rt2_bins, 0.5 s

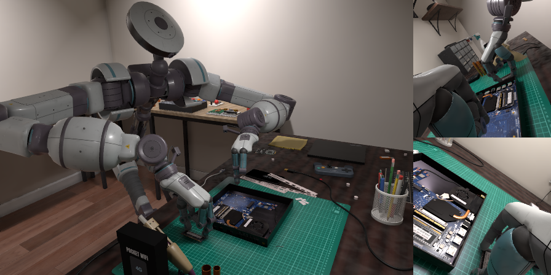R 700 -220 774, 0 2 -100, 95 32 1, 22, tips 22 28 153, 22 87 154, 9 55 79. L 635 11 824, 24 -31 -92, -57 72 -40, 0, tips 29 -54 100, 26 -59 153, 8 -54 93. Base. Camera 1281 -628 1273, -75 59 -31, 62 78 -3

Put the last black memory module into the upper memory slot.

0 128 130 159 128 128 135 241 128 128 128 128 128 128 128 128 128 128 128 128 128 128 128 255 128 128 128 128 128 128 128 128 128 128 128 128
